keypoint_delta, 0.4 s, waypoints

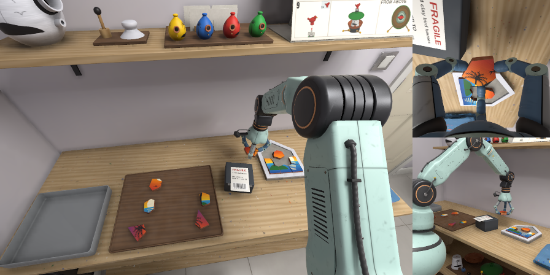R 211 612 521, -3 100 -1, 41 2 91, 51, tips 0 -34 136, 29 16 135, -29 16 135. Base. Head -8 45. Camera 717, 0 71 71, 100 0 0

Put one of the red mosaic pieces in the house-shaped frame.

R558500525482500532516501466t500505499i495498498m503497499 B500500500
